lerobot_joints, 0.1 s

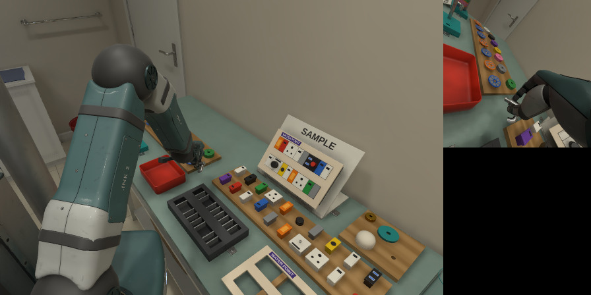R joints -75 39 113 -23 -3, 204 585 95, 10 22 -97, 21 95 24, 3, tips 15 34 124, 15 61 125, 6 44 66. Torso joints 641. Base. Camera 265 -194 718, 3 81 -58, 100 -4 -1
{"j1.pos": -74.9, "j2.pos": 38.9, "j3.pos": 113.0, "j4.pos": -22.9, "j5.pos": -3.4, "grip.pos": 4, "thumb_x.pos": 15.3, "thumb_y.pos": 34.2, "thumb_z.pos": 124.1, "index_x.pos": 15.4, "index_y.pos": 61.1, "index_z.pos": 125.4, "middle_x.pos": 6.5, "middle_y.pos": 44.1, "middle_z.pos": 66.3, "t1.pos": 641.4, "forward.pos": 0.0, "left.pos": 0.0, "turn_left.pos": 0.0}

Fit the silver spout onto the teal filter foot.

{"j1.pos": -76.0, "j2.pos": 37.7, "j3.pos": 114.9, "j4.pos": -25.8, "j5.pos": -12.3, "grip.pos": 0, "thumb_x.pos": 16.1, "thumb_y.pos": 39.5, "thumb_z.pos": 122.8, "index_x.pos": 16.7, "index_y.pos": 56.2, "index_z.pos": 124.1, "middle_x.pos": 6.4, "middle_y.pos": 44.1, "middle_z.pos": 66.1, "t1.pos": 641.4, "forward.pos": 0.1, "left.pos": 0.0, "turn_left.pos": 0.0}
